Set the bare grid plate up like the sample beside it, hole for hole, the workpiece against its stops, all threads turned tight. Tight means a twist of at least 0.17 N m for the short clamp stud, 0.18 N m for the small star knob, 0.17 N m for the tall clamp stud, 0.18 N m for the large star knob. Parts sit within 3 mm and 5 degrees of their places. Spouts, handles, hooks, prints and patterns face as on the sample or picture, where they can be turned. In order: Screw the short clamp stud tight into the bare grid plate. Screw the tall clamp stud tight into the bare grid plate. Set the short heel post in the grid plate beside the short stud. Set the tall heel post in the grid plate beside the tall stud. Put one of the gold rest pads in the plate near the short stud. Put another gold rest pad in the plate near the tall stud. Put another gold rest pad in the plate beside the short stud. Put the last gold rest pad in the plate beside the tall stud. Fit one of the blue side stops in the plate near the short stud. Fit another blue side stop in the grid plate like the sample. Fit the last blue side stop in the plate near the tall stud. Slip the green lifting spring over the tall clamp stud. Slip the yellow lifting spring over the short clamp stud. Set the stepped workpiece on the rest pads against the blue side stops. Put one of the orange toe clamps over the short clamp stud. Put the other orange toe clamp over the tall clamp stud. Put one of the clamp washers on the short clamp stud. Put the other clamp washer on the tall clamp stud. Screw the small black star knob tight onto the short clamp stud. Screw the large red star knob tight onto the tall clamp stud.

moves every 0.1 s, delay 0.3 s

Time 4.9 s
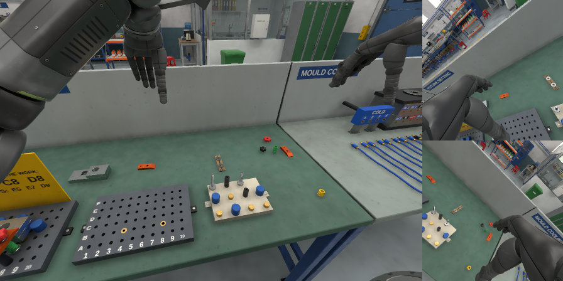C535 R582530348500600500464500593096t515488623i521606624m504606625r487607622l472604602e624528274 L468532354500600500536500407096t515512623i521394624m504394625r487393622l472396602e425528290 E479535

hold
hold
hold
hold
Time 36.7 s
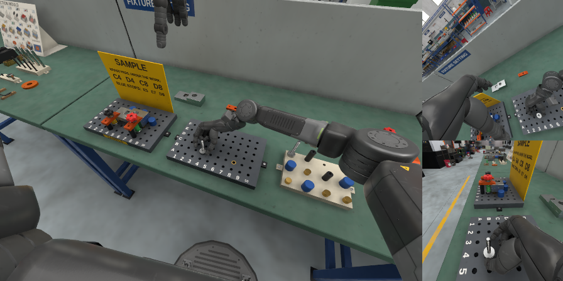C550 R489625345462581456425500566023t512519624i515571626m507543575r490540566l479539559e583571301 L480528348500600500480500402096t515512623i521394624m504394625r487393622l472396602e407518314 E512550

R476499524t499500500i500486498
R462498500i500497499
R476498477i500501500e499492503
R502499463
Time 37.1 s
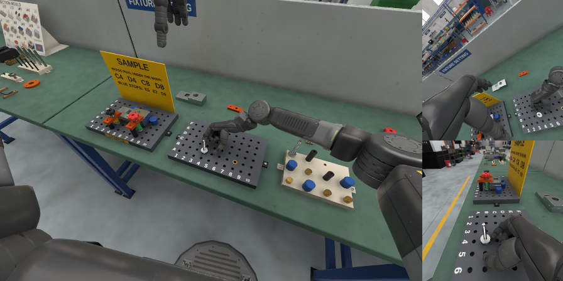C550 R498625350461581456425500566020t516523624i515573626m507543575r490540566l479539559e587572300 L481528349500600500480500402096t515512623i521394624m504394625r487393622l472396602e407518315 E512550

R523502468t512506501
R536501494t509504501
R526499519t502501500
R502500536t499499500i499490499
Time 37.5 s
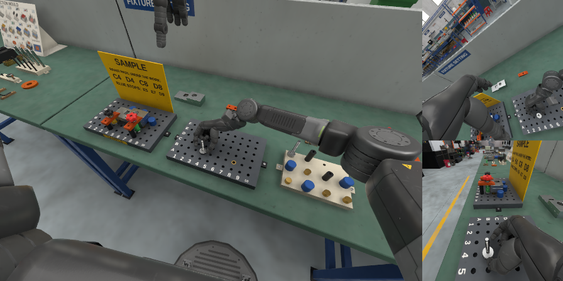C550 R490625346462581456425500566022t509520624i515570625m507543575r490540566l479539559e583570301 L480528348500600500480500402096t515512623i521394624m504394625r487393622l472396602e406518313 E512550

R478501525i499486499
R462499501i500496500e471497512
R476499478i499500500
R502499463i500502500
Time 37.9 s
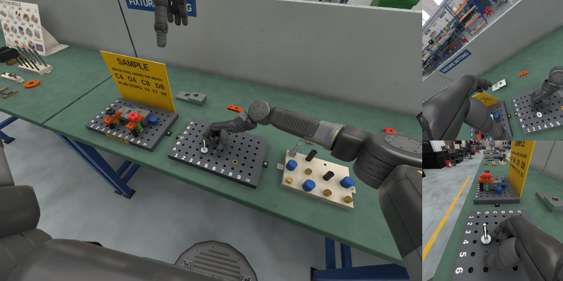C550 R499625348461581456425500566021t517524624i515576626m507543575r490540566l479539559e587572300 L480528349500600500480500402096t515512623i521394624m504394625r487393622l472396602e408518315 E512550

R523502468t511506501
R536501493t508504501
R526498514503501498500t502501500
R504498520509501492500t499500500i499489499e492483508
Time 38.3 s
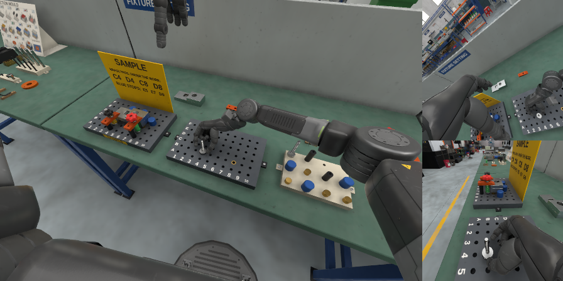C550 R490625346462581456425500566022t509520624i515570625m507543575r490540566l479539559e583570301 L480528348500600500480500402096t515512623i521394624m504394625r487393622l472396602e406518313 E512550

R487498511513501488500i499484499e484467515
R482496498515500486500i500491499e485459514
R489496492516501486500i500499500
R493496492516500486500i500502500
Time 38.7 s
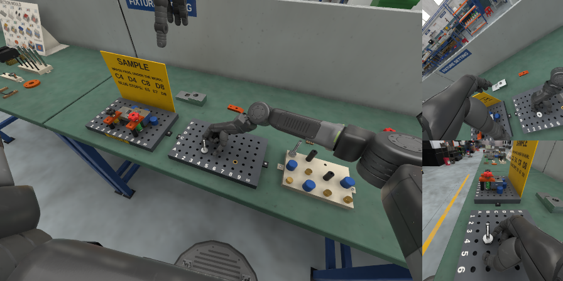C550 R498625348464584460425500566021t516523624i515575626m507543575r490540566l479539559e589569299 L481528349500600500480500402096t515512623i521394624m504394625r487393622l472396602e408518315 E512550

R497498495513500489500
Ri500502500
hold
hold
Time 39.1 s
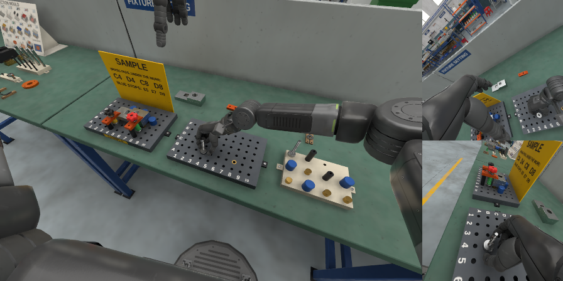C550 R493625347481596479426500567018t515523624i515569625m507543575r490540566l479539559e583552304 L480528348500600500480500402096t515512623i521394624m504394625r487393622l472396602e407517314 E512550

hold
R500498498t500503500i500498500
R499498497t500505500i500496500
hold
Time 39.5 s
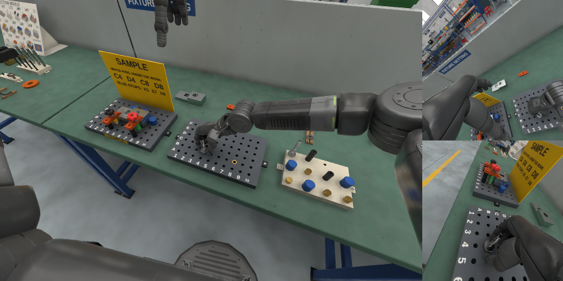C550 R493625347486598484425500567019t515523624i515571625m507543575r490540566l479539559e581548304 L481528349500600500480500402096t515512623i521394624m504394625r487393622l472396602e407517314 E512550

Rt500504500i500496500
Rt500504500i500496500
R501499499t500499500i500496500
Rt501507498i501494498m499500499
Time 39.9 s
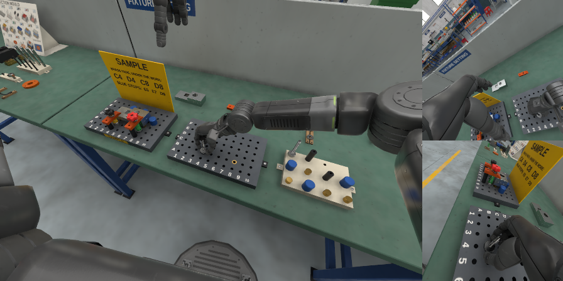C550 R492625347486598484425500567014t515527624i515568625m507543575r490540566l479539559e581547305 L480528348500600500480500402096t515512623i521394624m504394625r487393622l472396602e407518314 E512550

R501499499500501500500t502522493i503479493m500500497r500500498l500500498
R501500498500508500500t504536485i506467485r500500497e499494500
R501499498500515500500t504538482i506464482m500500497l501500497e499494500
R501499498500519500500t504539482i507464482m500500497r500500497
R501499498500520500500m500500497r500500497l501501497
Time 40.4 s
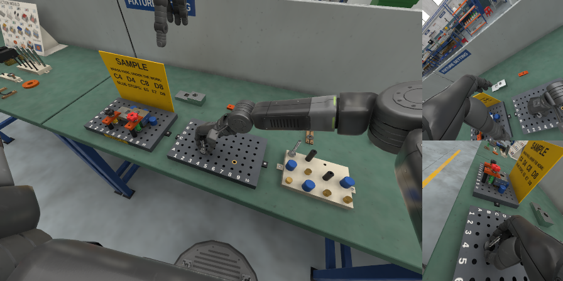C550 R492625347486598484426500567010t515529624i516565625m506544574r490540566l479539559e581547304 L480528348500600500480500402096t515512623i521394624m504394625r487393622l472396602e407517314 E512550

R501499498500521500500t507538482m500500497
R502499499500522500500i506464481m500500497r500500497l500500498
R502499499501522500500t511537482m500500497r500500497l500500498
R502499500501521500500e495508502
